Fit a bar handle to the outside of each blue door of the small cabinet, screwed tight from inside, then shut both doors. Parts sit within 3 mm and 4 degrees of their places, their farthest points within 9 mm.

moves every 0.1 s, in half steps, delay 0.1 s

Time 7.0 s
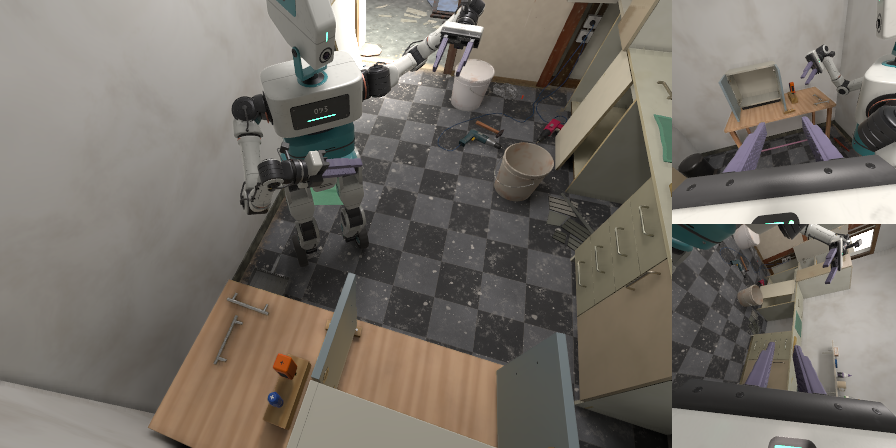C556 R510690431582537543546412487034e423729428 L581670517462533413409502541066e566707600

B527502570
B525502565
B524502560
B522501554
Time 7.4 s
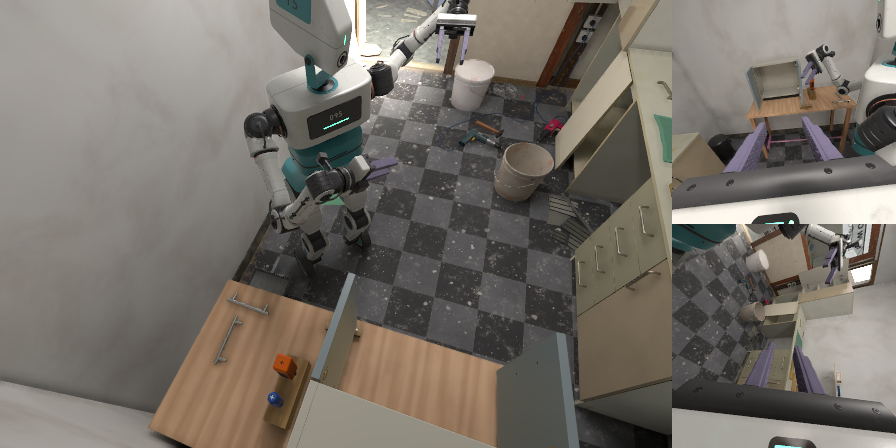C556 R531690432573537557548412495034e444729414 L585670529479533408403502523066e557707607

R498500499 B519501547
L498500499 B515500540
B512500533
B510500526
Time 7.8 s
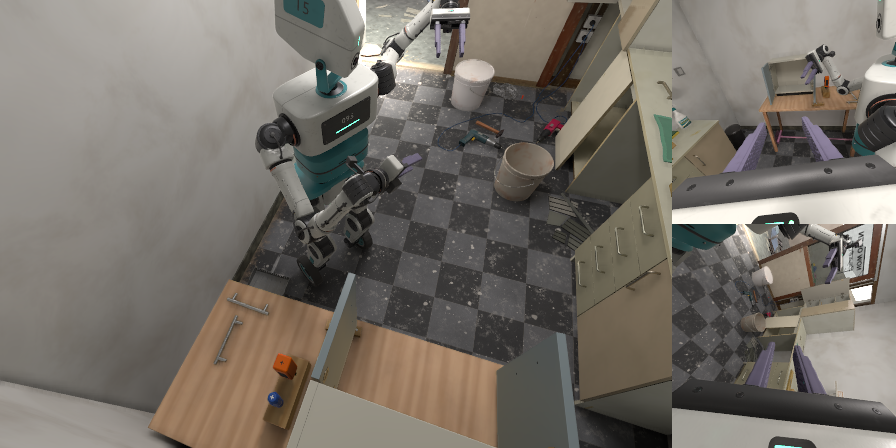C556 R548690435564537568548412503034e467729403 L587671539493533406400502508066e546707613

B507500518
R500500497 L501500498 B504500509
B502500501
B503500493
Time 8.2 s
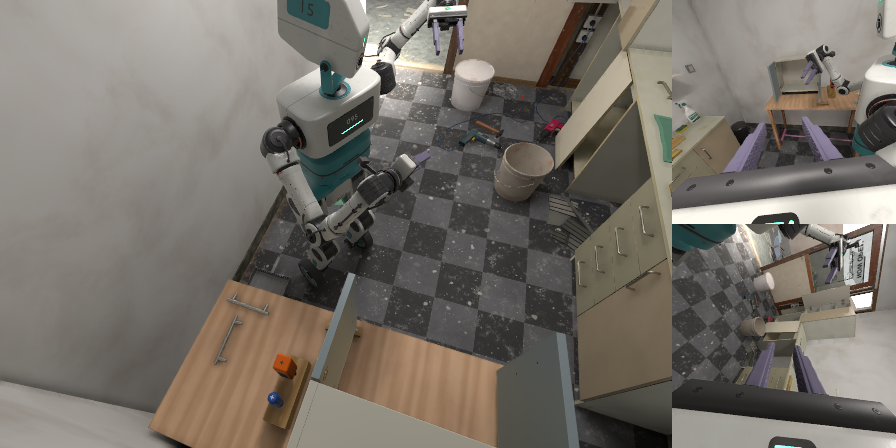C556 R552690436561537570548412504034e472729401 L587671541496533406400502505066e544707614

B506500486
B509500478
L501500496 B512500470
R498500499 B515500463
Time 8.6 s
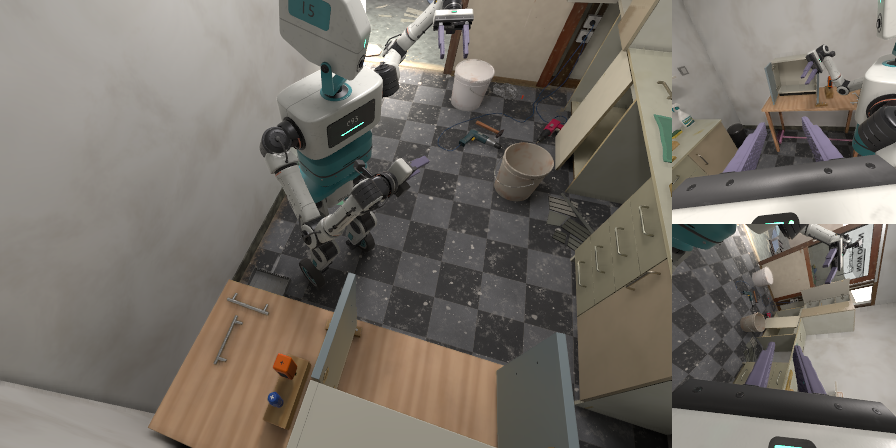C556 R549690430565537566548412502034e470729400 L591671533491533406401502510066e550707609

B519499457
B521499450
B523499444
B526499438
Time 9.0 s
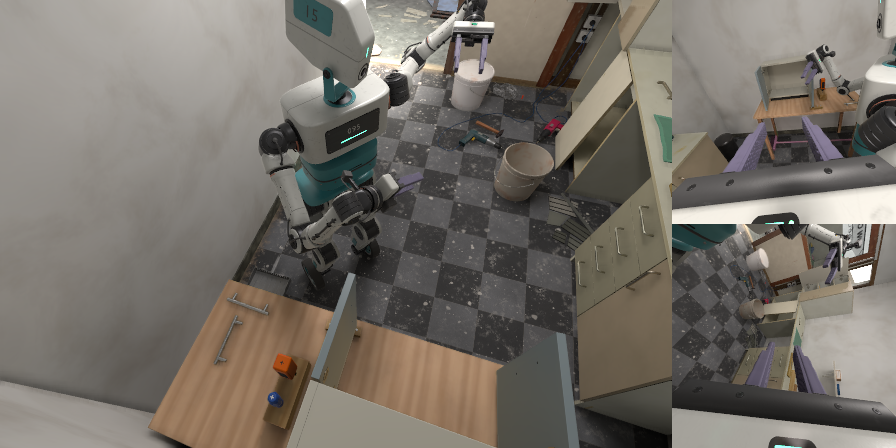C556 R541690411575537555548412494034e457729394 L599670506475533409404502527066e573707586

L501500498 B528498433
R500502497 B529498429
B531498426
B532498423
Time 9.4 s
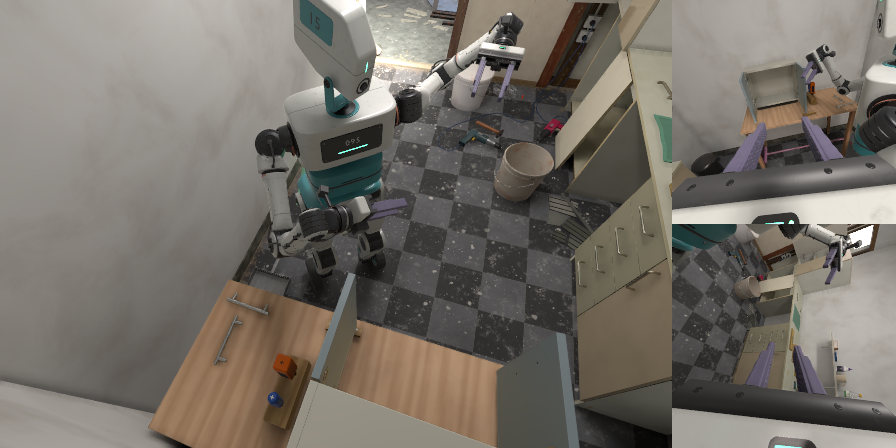C556 R528690391584537540546412485034e444729391 L603671473459533415410502544066e590707562

B533497421
B533497420
B533497419
B533498419
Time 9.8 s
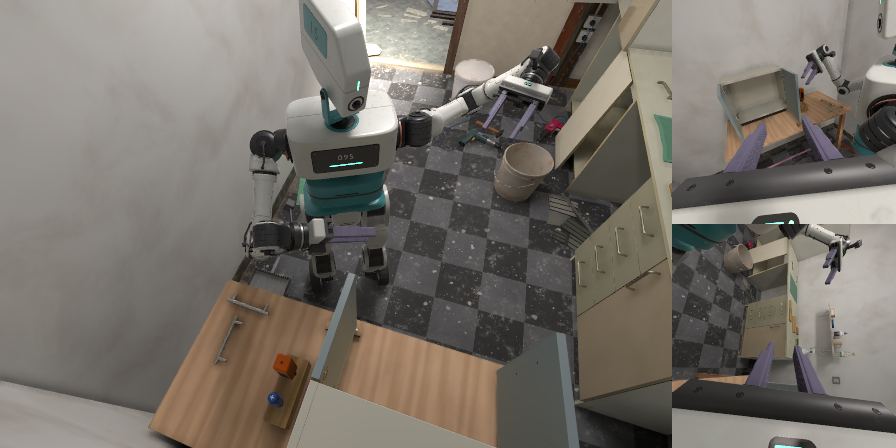C556 R502690367592537515540412473034e420729391 L597671426437533430426502567066e610707510

B533498419
B533498421
B532497424
B530498427
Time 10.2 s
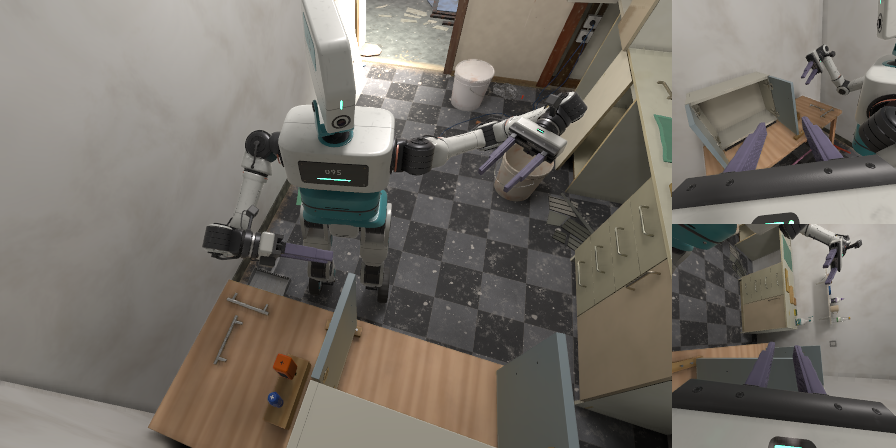C556 R479690354593537495533412465034e405729395 L584671391423533445442502582066e614707476

B528498431
B527498435
B525499440
B522499446
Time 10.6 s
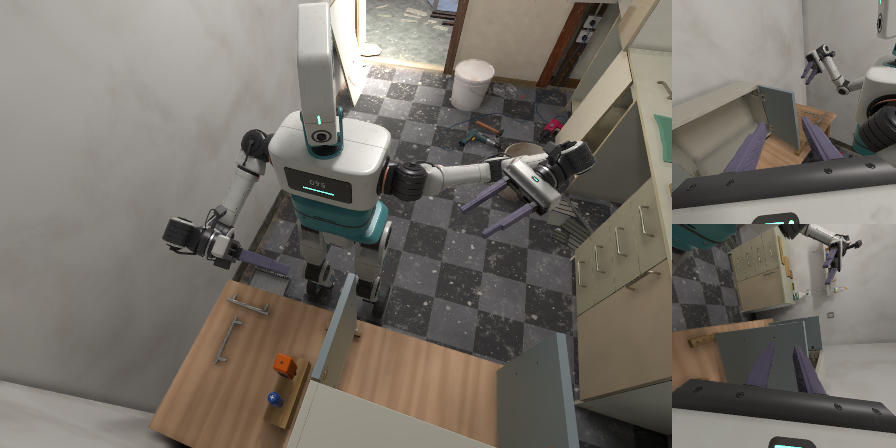C556 R454690347590537476525412459034e390729402 L564671361413533462461502592066e611707436

B520499453
L502500504 B517499459
B514500466
B511500473
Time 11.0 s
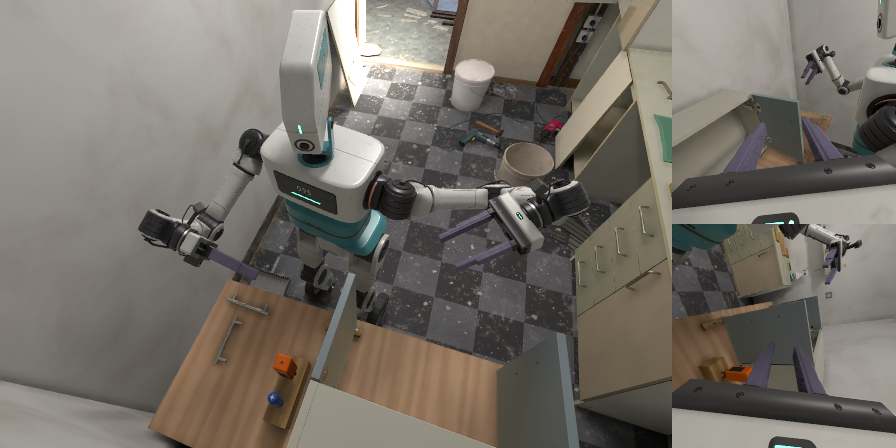C556 R436690345585537463519412456034e380729409 L547671344409533475474502597066e604707410

R503498500 B508500480
B505500488
R502500501 L502498501
hold
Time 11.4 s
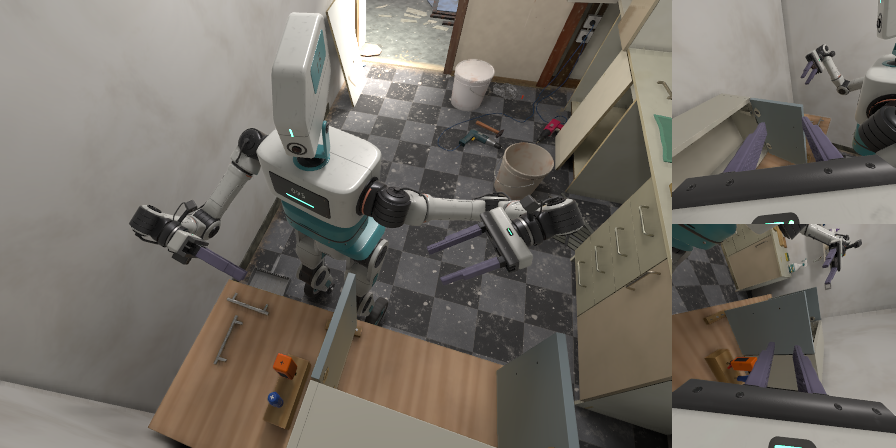C556 R430690345583537459517412455034e376729412 L541670338408533479479502598066e600707398

hold
hold
L500502500
hold
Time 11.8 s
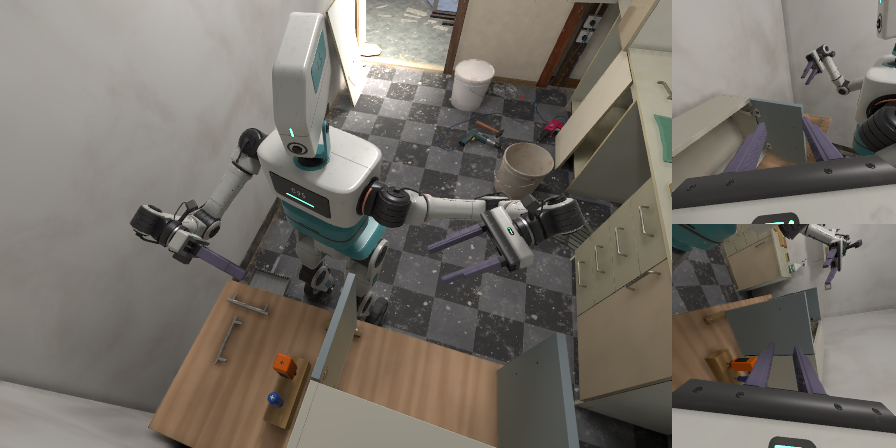C556 R430690345583537459517412455034e376729412 L541671338408533479479502598066e600707399

hold
hold
R496510499492494507500
R493524500482486517500
R487540500472478529500e484492511
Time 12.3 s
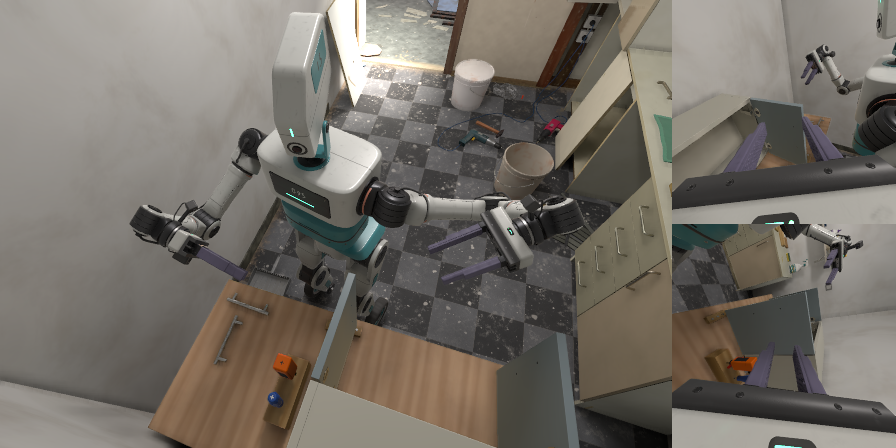C556 R429692345583538460521411459034e376729412 L541671338408533479479502598066e600707399

R481552498464472538500e474486518
R475564496456464544500e473486519
R472570496451458548500e473484519
R471572495451456548500e478486516
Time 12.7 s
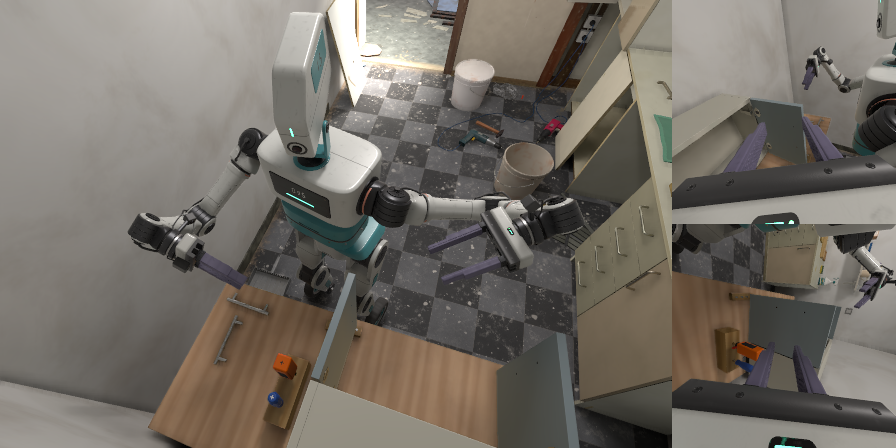C556 R425704344579552467553416495034e370726416 L541671338408533479479502598066e600707399

R472572494453454547500e475482516
R472572494455452546500e480484513
R468572493456450544500e491494508
R468574493457448546500
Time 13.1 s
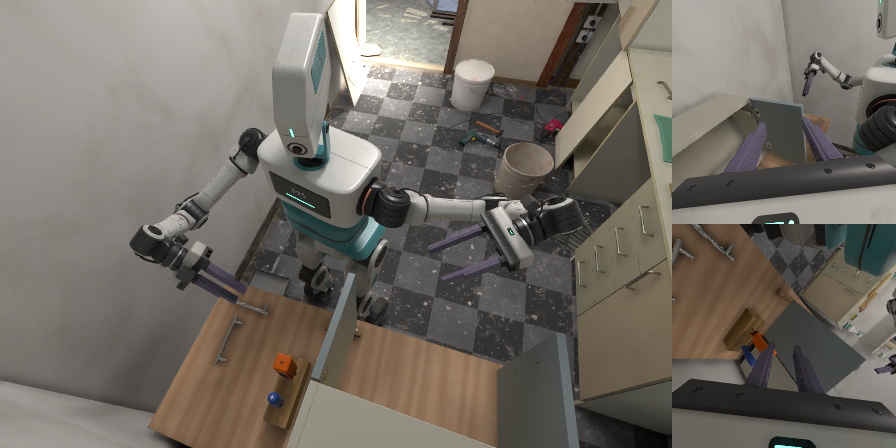C556 R419718343570565472571441538034e367723419 L541671338408533479479502598066e600708399

R466576492459444547500
R465576493462442546500
R463576492462440546500
R462574494465438546500
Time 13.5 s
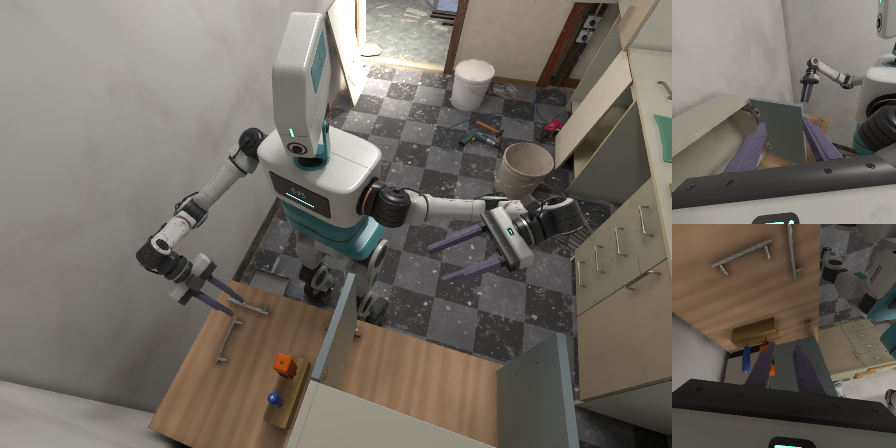C556 R411737341554581476555488583034e366724420 L541671338408533479479502598066e600707399

R462572494469436544500
R460570492471434544500
R462568494474432543500
R462564496476432545500
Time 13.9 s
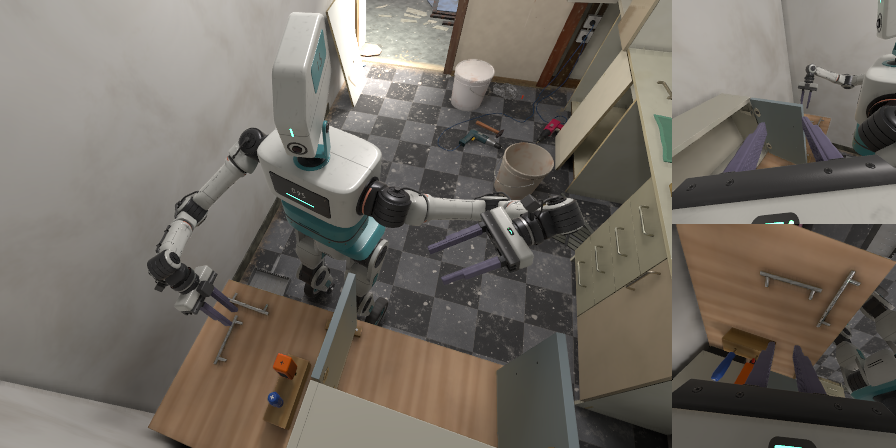C556 R402753340536591479507520598034e365723421 L541671338408533479479502598066e600707399

R462562496479430544500
R464558495483430542500
R465556493486430542500
R469552494487428543500
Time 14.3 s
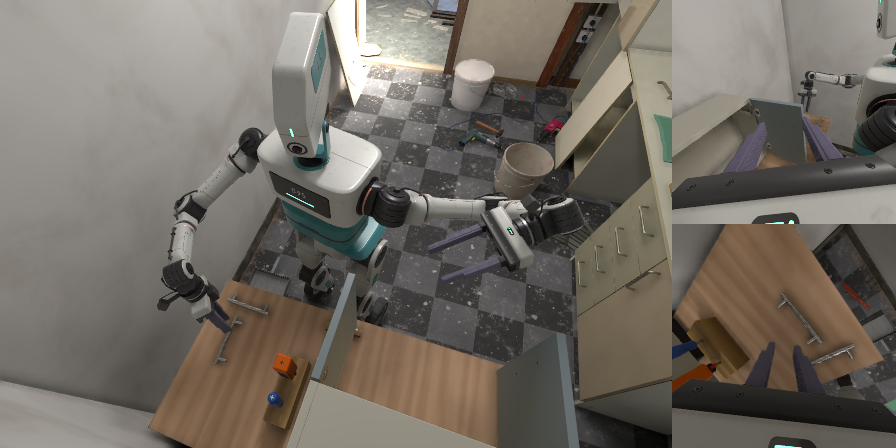C556 R394767339516596479449526582034e364723423 L541671338408533479479502598066e600707399

R472548494491430541500
R476540495495438536500
R482532494495450529500
R488520496497464520500
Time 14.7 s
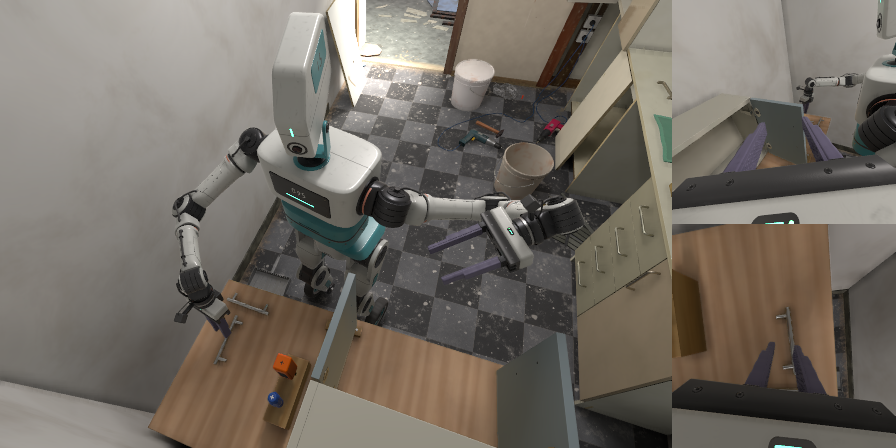C556 R388777337498597477411509544034e364722423 L541671338408533479479502598066e600707399

R491512498499478514500
R494508498500488507500
R498504499500492503500
R500502500
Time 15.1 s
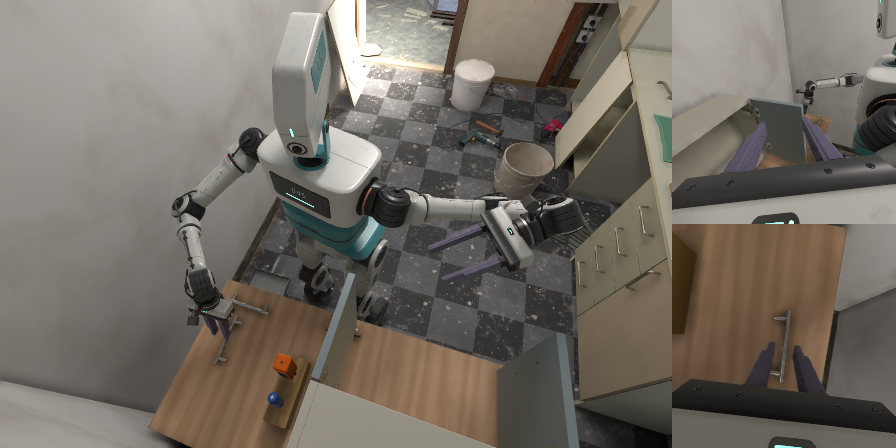C556 R387779337493597475404501529034e363722423 L541671338408533479479502598066e600707399

hold
hold
R500508500
R498516499
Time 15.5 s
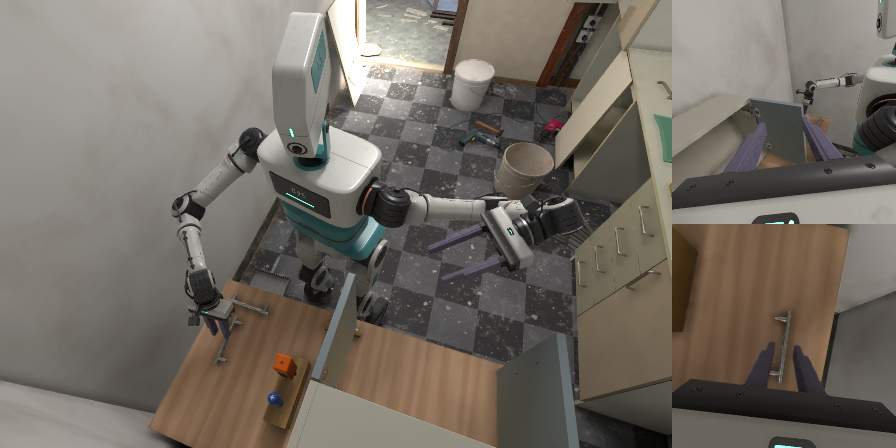C556 R387780337493597475404500529034e363722423 L541671338408533479479502598066e600707399

R498528499499500502500
R497538500
R497546500
R498546499
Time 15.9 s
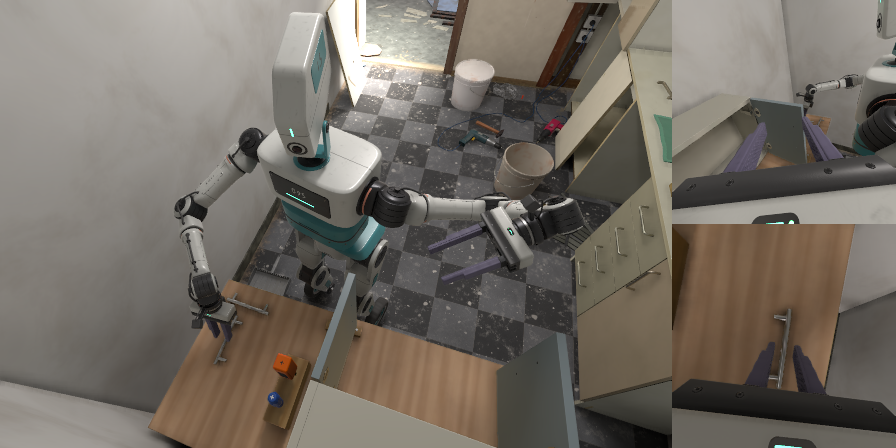C556 R386788337492597475404500529034e365725424 L541671338408533479479502598066e600707399

R500536500
R500524500
R500516500
R500510500
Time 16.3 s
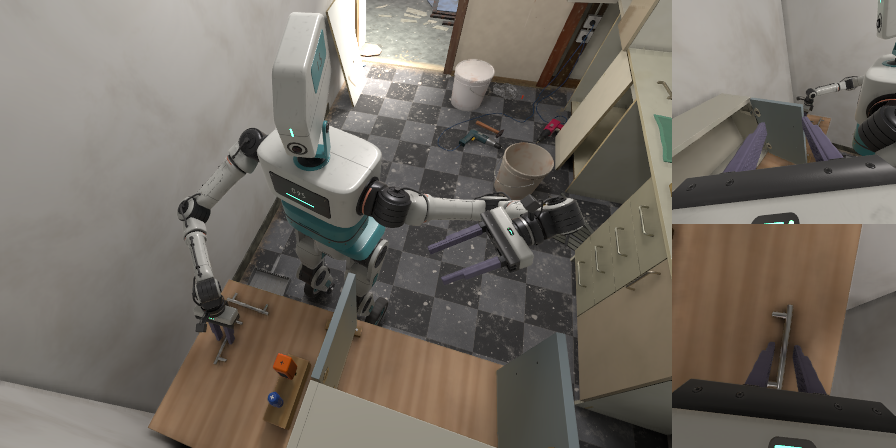C556 R386794337492597475404500529034e366727424 L541671338408533479479502598066e600707399

hold
hold
R500504500500500500466
hold
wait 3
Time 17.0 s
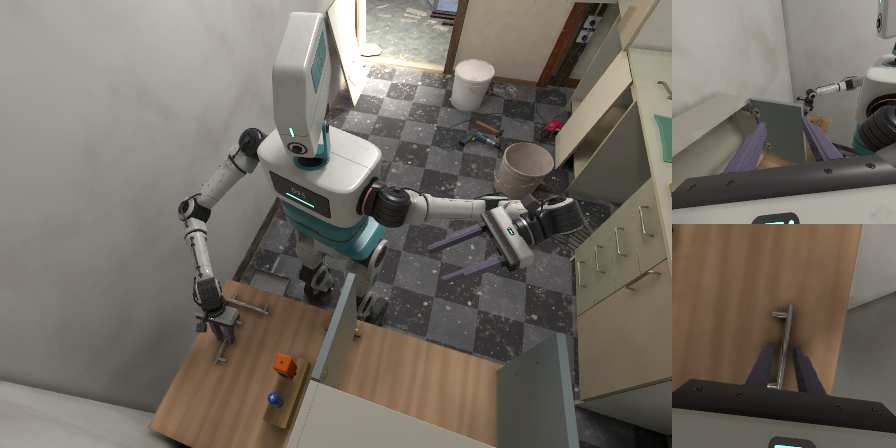C556 R386794337492596475404500529017e366727424 L541671338408533479479502598066e600707399

hold
hold
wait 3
R502502501
R502484501
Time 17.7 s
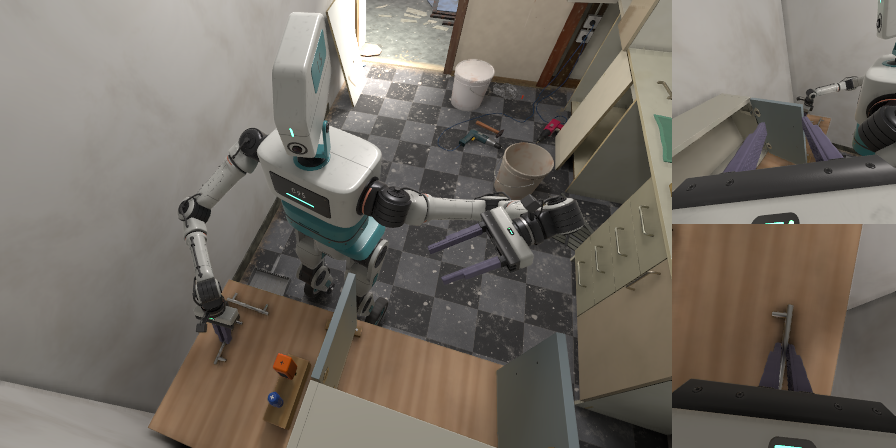C556 R386794336492596475404500529011e366727424 L541671338408533479479502598066e600707399

R503462500
R502442494494500505500
R507436490484502511500
R515452484471502518500
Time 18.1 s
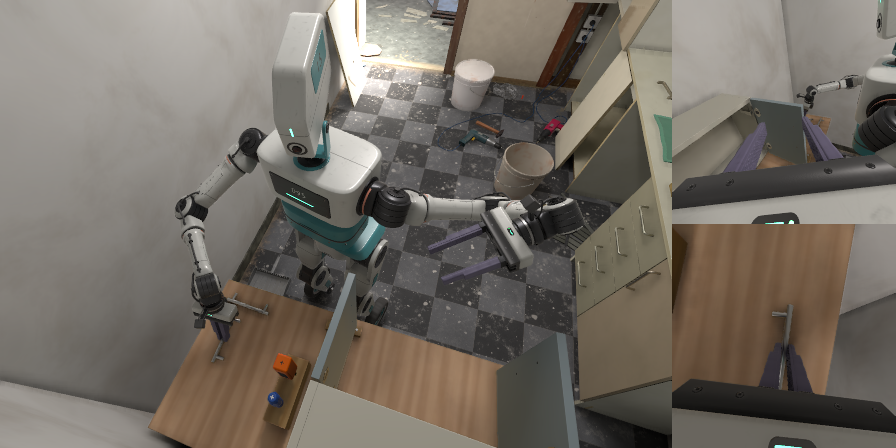C556 R387784336488594469404498529011e364724425 L541671338408533479479502598066e600707399

R523470480461504525500
R533472480455504526500
R539464482452504523500
R543460487452506523500
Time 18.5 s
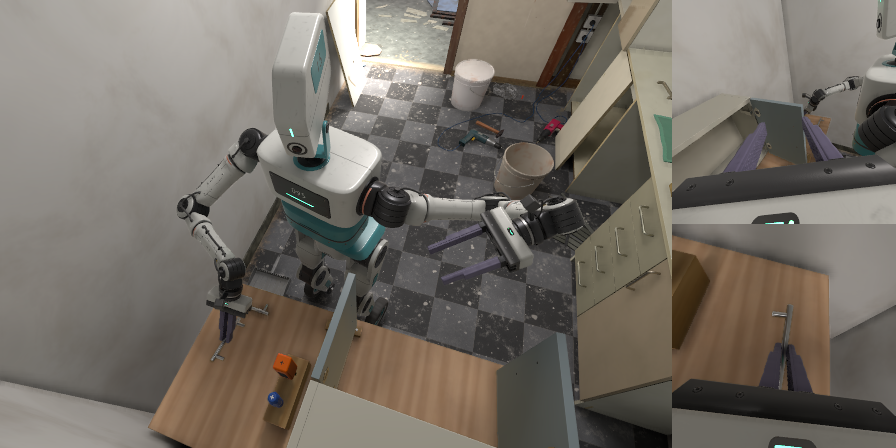C556 R393777332473579445406491533011e364728427 L541671338408533479479502598066e600707399

R543456490452506523500
R545452491450506522500
R545454494451506521500
R540460498457506517500
